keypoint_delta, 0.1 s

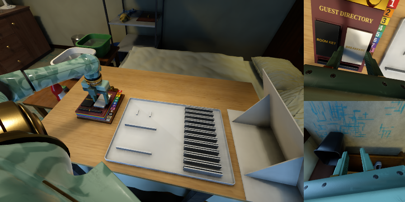R 313 905 -397, 38 91 -18, 4 18 98, 30. L -254 500 488, -4 100 3, 98 4 -20, 53. Base. Head 39 46. Camera 1360, 0 72 70, 100 0 0

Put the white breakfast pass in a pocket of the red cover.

R500500500 L500502500490500502510501498 E499500
